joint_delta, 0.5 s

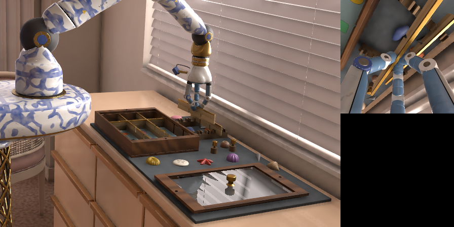R joints 6 51 9 80 -10 50 -1, 613 0 105, 0 0 -100, 99 12 0, 0, tips 0 -10 146, 4 5 146, -6 5 145. Torso joints 540. Base. Camera -344 -1636 614, 45 85 -27, 89 -44 7

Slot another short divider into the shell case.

R580403588719422414206535t500528480i470480470m530481471 B500500500
